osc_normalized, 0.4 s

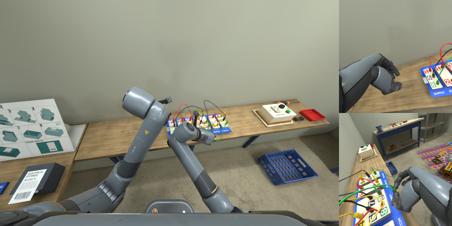R 480 -213 73, 67 -26 -69, -50 -85 -17, 0, tips 16 36 108, 25 57 109, 6 45 63, -14 43 56. L 476 88 215, 5 -14 -99, -91 -41 2, 17, tips 17 -30 124, 25 -64 125, 6 -64 125, -13 -40 66. Base. Head 0 48. Camera 129 0 624, 67 0 -74, 0 -100 0

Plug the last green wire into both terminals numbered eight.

[0.078, 0.023, -0.019, 0.000, 0.000, 0.000, 1.00, 0.000, 0.000, 0.000, 0.000, 0.000, 0.000, 0.000, 0.000, 0.000, 0.000, 0.000, 0.000, 0.000, 0.000, 0.000, 0.000, 0.000, 0.000, 0.63, 0.000, 0.000, 0.000, 0.000, 0.000, 0.000, 0.000, 0.000, 0.000, 0.000, 0.000, 0.000, 0.000, 0.000, 0.000, 0.000, 0.000]
